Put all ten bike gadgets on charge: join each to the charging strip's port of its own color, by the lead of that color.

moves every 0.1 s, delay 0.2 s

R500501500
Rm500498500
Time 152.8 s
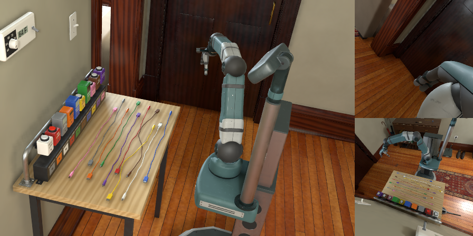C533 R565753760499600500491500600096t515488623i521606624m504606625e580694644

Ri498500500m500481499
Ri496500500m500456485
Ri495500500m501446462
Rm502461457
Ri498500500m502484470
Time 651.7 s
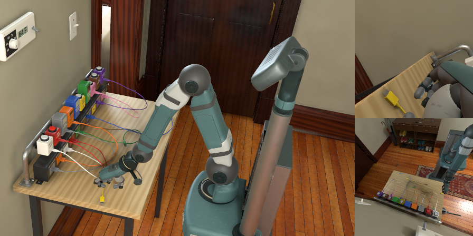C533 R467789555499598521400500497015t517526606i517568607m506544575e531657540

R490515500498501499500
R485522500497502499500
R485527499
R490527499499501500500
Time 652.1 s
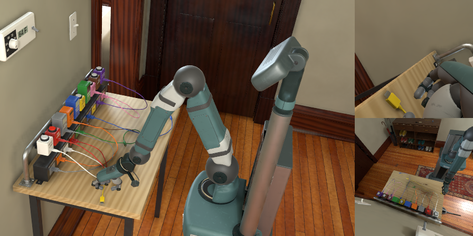C533 R464793555500598519400501498015t517526606i517568607m506544575e527659541

R495522500
R499516500
R500511500
R500508500
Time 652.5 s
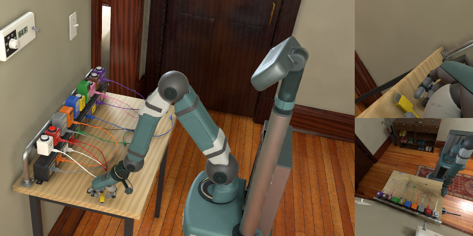C533 R460802554501598517400501499015t517526606i517568607m506544575e515666543

R500506500
hold
hold
hold
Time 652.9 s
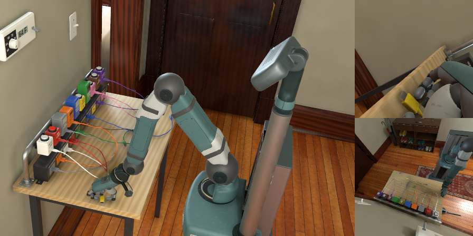C533 R460805554501598517400501499015t517526606i517568607m506544575e512669544

Rt500505500i500496501
hold
Ri501495500
R501502500500500500500
hold
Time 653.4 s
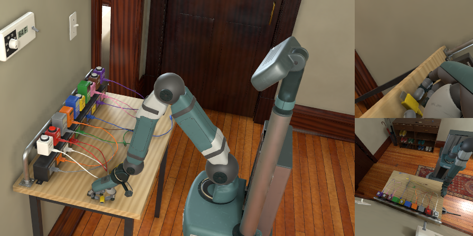C533 R460805554500598517400501499010t517530607i517565608m506544574e512669544

R500502500t500498499i500498499
Rt501503498i501494498m500500497
Rt501506497i501492497
Rt501505498i501494498m500500497
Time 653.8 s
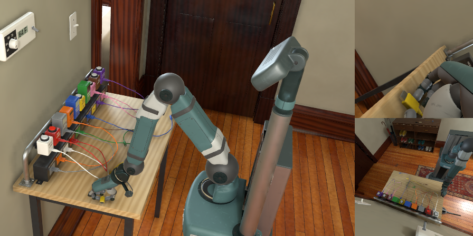C533 R460805554500598517400501499008t517530606i518562607m506544574e512669544

Rm500500497
R500501500499502500500t500503499i500496499m500500497
R500501500497504500500t499502499i500497499m500500497
R500502500494508501500t499500499i500498499m500500497
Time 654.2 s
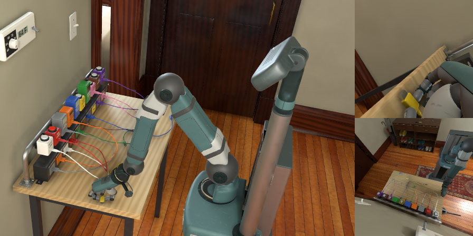C533 R460805554500598517400501499005t518532606i518560607m506544570e512669544

R500502501490514501500t499500500m500500497
R501502501486520502500m500500499
R501502501484524504500i500498500m500500501
R501502500483526506500t500499500i500499500m500500502
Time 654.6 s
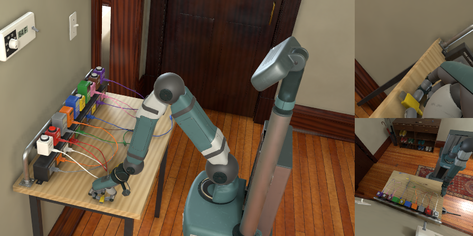C533 R460805554501600506401501514006t517532606i518560607m506544566e512669545

R501502501483526508500m500500503
R501502501483526510500
R501502500483525512500m500500502
R501502500483524515500m500500502
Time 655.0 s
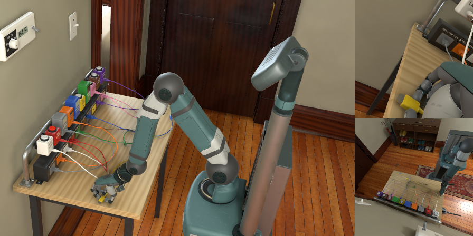C533 R460805553491598483413500549007t517531606i518561608m506544569e512669546

R501503500483523517500
R500503500484521519500m500500502
R499504501484519521500
R499504501486516522500
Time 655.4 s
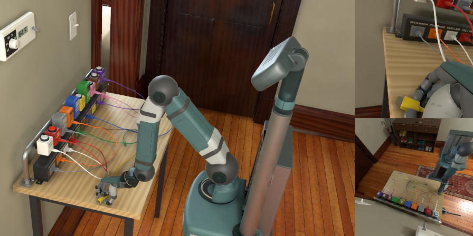C533 R460805552463587467434500575006t517531606i518561608m506544571e508673548

R500504500488513521500
R501504500491509517500m500500501
R502503499494505511500
R502504499497503506500
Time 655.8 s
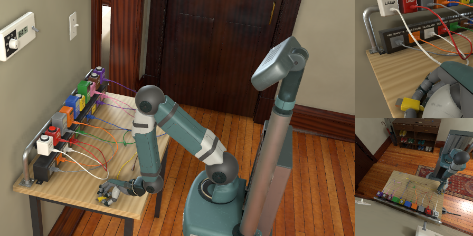C533 R458804552433565463451500587007t518531606i518560607m506544571e498685551

hold
hold
R501505499499500500500
hold
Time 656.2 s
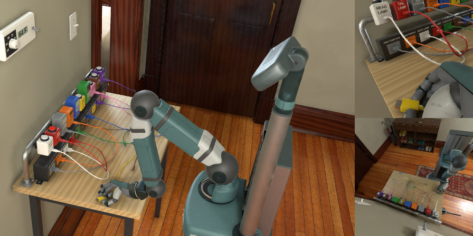C533 R458804552427558463454499589007t517530606i518561608m506544572e494691552

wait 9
Rt500503499i500496499
Rt500507497i501493497m500500498
Rt501511495i502490495m500500497
Rt501511495i502489494
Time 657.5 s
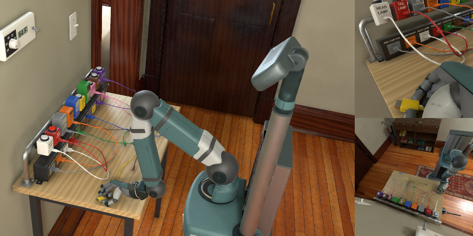C533 R458804552427558463454499589006t517531606i518560608m506544572e494691552

R499502500499500499500m501500497
R496500500498500497500t501511495
R493496501497500494500m500500497
R491491501497499490500
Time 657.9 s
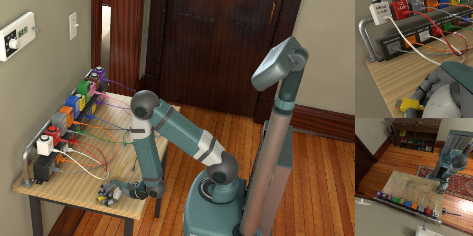C533 R458804553428558463454500589005t518532606i518560608m506545570e494691552

R493487500497499486500m500500497
R498486498496498482500
R505485497495498480500m500500497
R512483497495499479500
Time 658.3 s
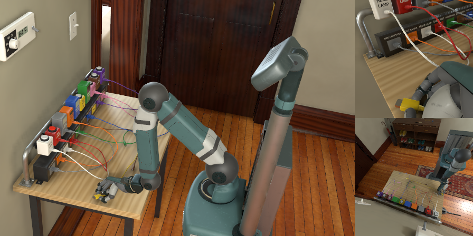C533 R456801553436566460454509589005t518532607i518560608m506545566e502679549

R517479501495500479500
R519476507495501480500
R521471514495503481500
R524469521495505483500
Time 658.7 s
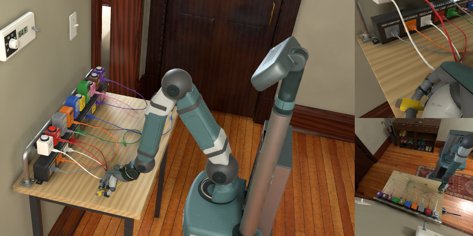C533 R461794552457578455459527587005t518532607i518560608m506545564e520663545

R525468531496509487500
R526471541497512491500
R526473549499514496500
R526475553500515499500
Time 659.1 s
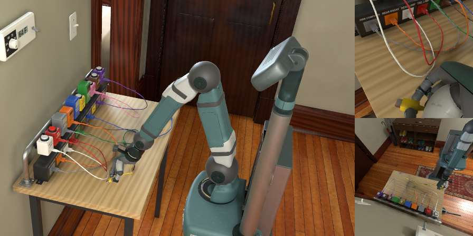C533 R470781560472584453473540588005t518532607i518560608m506545563e540654542

R526478555501516501500
R524481558502516502500
R523483560504516504500
R522485561506515505500
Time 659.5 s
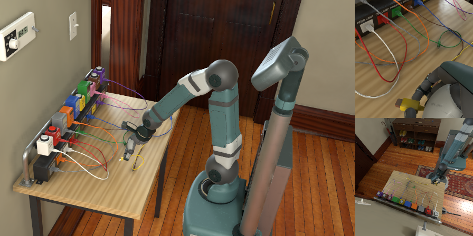C533 R479770579465584459493542591005t518532607i518560608m506545563e552651541

R522487561507514506500
R521489562508514506500
R520490562509513506500
R520491562510512506500
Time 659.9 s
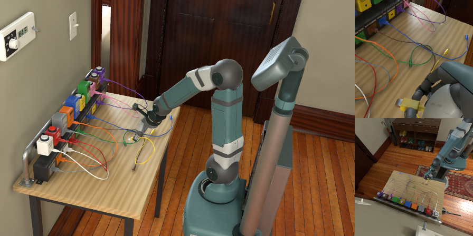C533 R486763603452584473510536593005t518532607i518560608m506545563e555651543

R520493562510512506500
R520495562510512506500
R520498562509511505500
R520500562509510504500
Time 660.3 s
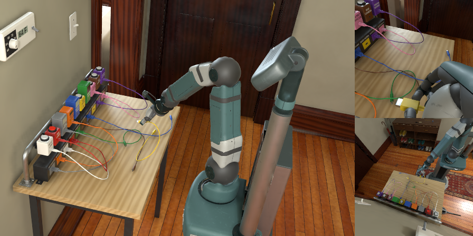C533 R492758628442581492524527593005t518532607i518560608m506545563e554652549

R520502563509510504500
R520503563509509504500
R520504562509509504500
R519505561509508504500
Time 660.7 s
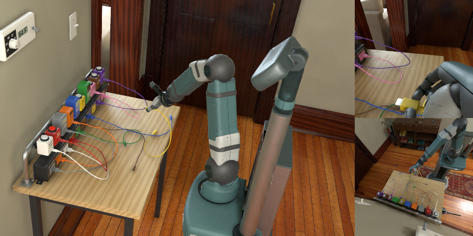C533 R497757653437577509535518592005t518532607i518560608m506545563e551656561

R514509560509507504500
R505513557509505504500
R489519538507502504500
R471524514505498504500
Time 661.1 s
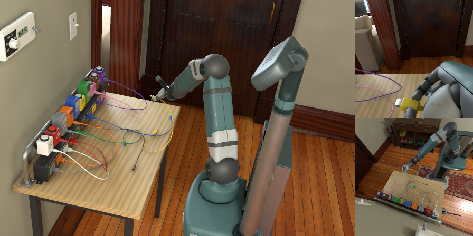C533 R503758678434571524544511589005t518532607i518560608m506545563e549663576

R460526494504495503500
R458525484502494503500
R458523480501493502500
R457523479500493502500
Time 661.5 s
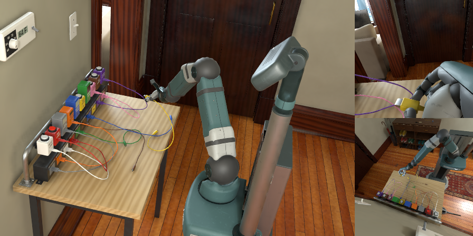C533 R492766686430566527542507591005t518532607i518560608m506545563e543672586

R456522481500493502500
R456522486500493502500
R456521492500494502500
R457520497500494501500
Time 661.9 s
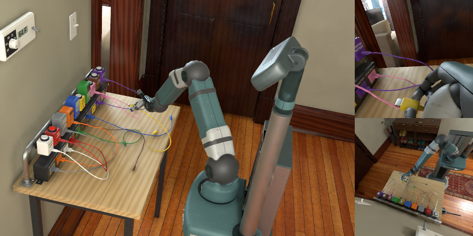C533 R475775677426564520533508594005t518532607i518560608m506545563e535677587

R458519503500495501500
R460518507500495500500
R472513506
R488506502
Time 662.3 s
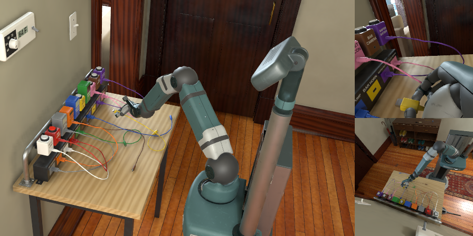C533 R458783675423563514524508597005t518532607i518560608m506545563e526686590

hold
hold
hold
R485508504500498500500
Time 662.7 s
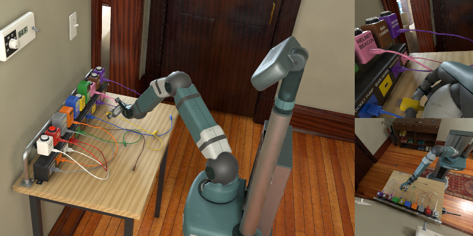C533 R450786676423563512522508597005t518532607i518560608m506545563e522691592

R472513508500497500500
R471515508500497500500
R481510505
R491504502
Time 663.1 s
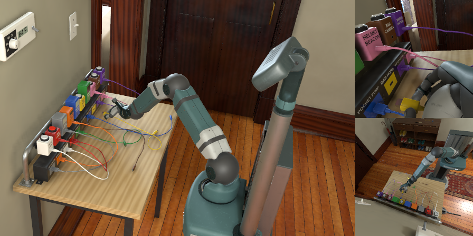C533 R445788677423563510519508598005t518532607i518560608m506545563e519695593

hold
hold
hold
hold
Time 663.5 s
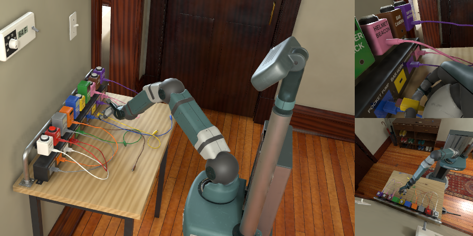C533 R439791678422563509518509598005t518532607i518560608m506545563e517700594

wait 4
R499503504501500500500
R497506510502500500500
R496509517502500500500
R495512522503500500500
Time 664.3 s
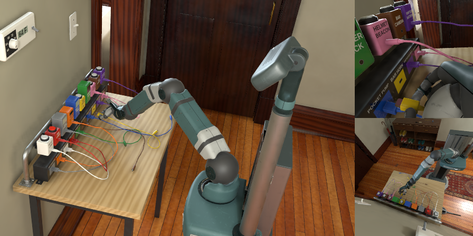C533 R439791679422562509518508598005t518532607i518560608m506545563e517700594

R496512525503501500500
R497511525
R499509525502502500500
R501509523
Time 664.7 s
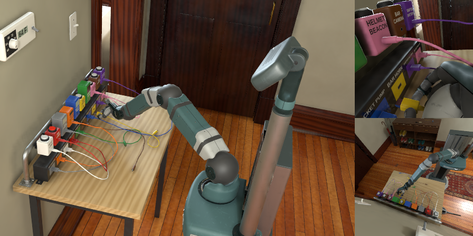C533 R437795687422562511518505598005t518532607i518560608m506545563e516709597

R502508519
R501505514500501500500
R501502507500501501500
hold
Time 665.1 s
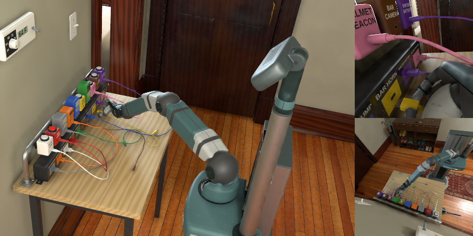C533 R436798696423562514520503598005t518532607i518560608m506545563e516720601

hold
hold
hold
hold
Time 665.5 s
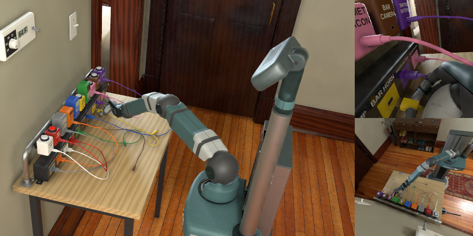C533 R437798698422561514521503598005t518532607i518560608m506545563e516721601

R497501501499499499500
R494501502499499498500
R492502502
R493501502
R495499501
R496498500500500500500
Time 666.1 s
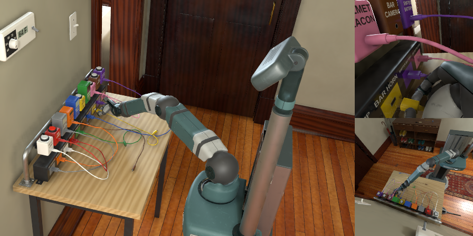C533 R435799699423563513520504598005t518532607i518560608m506545563e515724601

R496497500
R496498500500500501500
R498499500
hold
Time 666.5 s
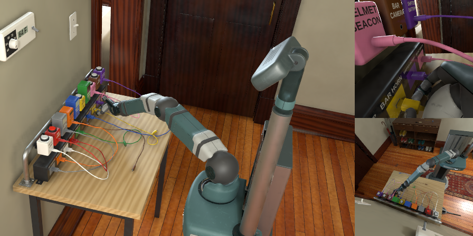C533 R433798699423563512519504598005t517532607i518560608m506545563e515724601

hold
R498501500
hold
R499501501
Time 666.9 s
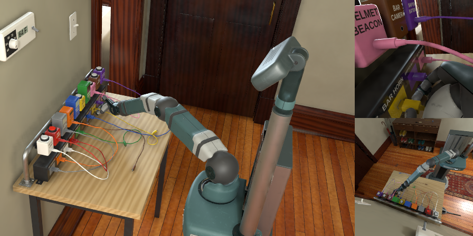C533 R433797699423562513519504598005t517532607i518560608m506545563e515724601

hold
hold
Rt502514493i503486493
Rt503521487i504480487
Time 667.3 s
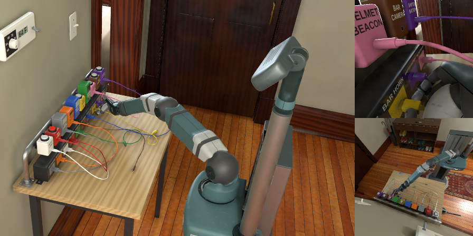C533 R433797699423562513519504598005t517532607i518560608m506545563e515724601

R497501500t504524485i504477484
R495501500t504524485
R493501500500499500500i504476483
R492502500t505525484
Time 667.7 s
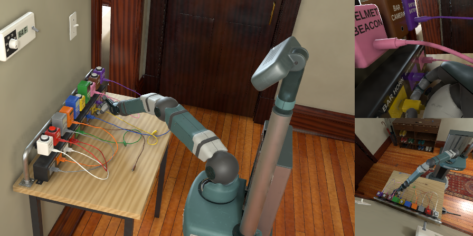C533 R433797699423562513519504598005t516533606i520560608m506545563e515725601

R492501501
R492500500
hold
hold
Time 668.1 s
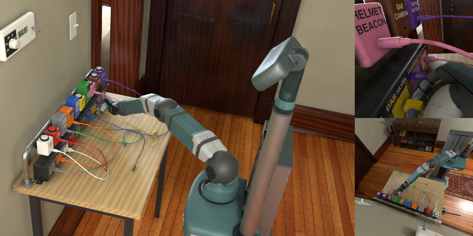C533 R431797699423562512519504598004t515533606i518560609m506545563e514726601

R493501500501499499500
hold
hold
hold
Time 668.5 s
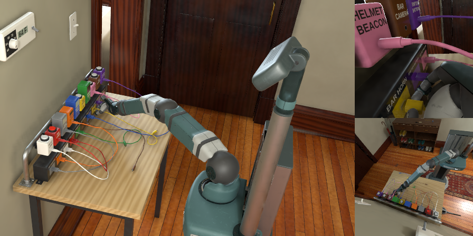C533 R431797699423562512518504598004t514533606i518561609m506545563e514727601

R497500499500500500500t506523486i506475481m500501499
R498500500
hold
hold
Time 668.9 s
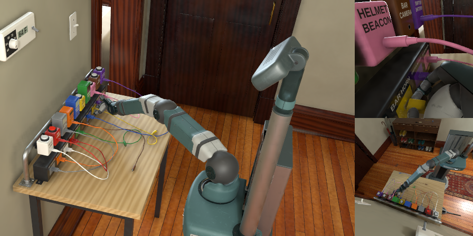C533 R430797699423562512518504598004t514534605i518561610m506545563e514727601

hold
hold
Rt503513493i503484490
Rt500501499i500498499
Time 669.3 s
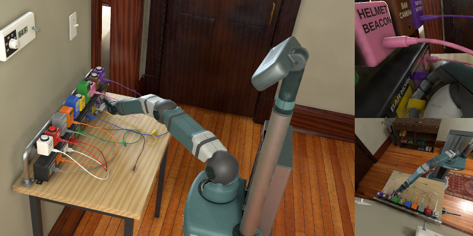C533 R430797699423563512518504598004t514534605i518561610m506546562e514727601

Rt499500500i498500500
Ri497500500
hold
hold
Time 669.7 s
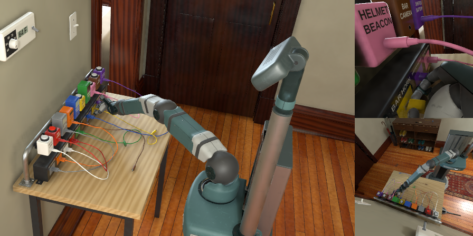C533 R430797699423562512518504598005t514534605i518562610m506546562e514727601

Ri500498500
Rt505507497i502489494m500498511
Rt506516492i504481488m500498508
Rt506524485i506475481m500499503
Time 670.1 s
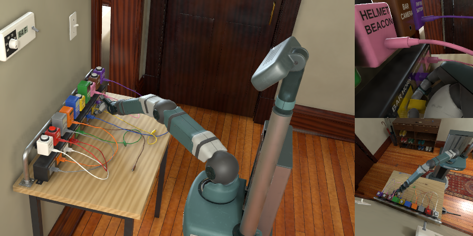C533 R430797699423562512518504598005t514534606i518562610m506545563e514727601

Rm500501498
hold
Rm500500497
Rm500501498
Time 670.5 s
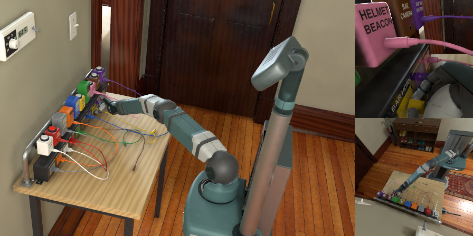C533 R430797699423563512518504598004t515534606i518561610m506544566e514728601

hold
hold
hold
hold
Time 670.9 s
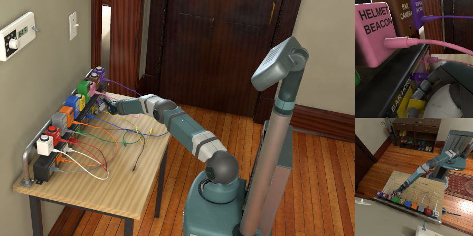C533 R430797699423563512518504598004t515534606i518561610m506545564e514727601

R497501500
R496501499
R495501499
R494501499
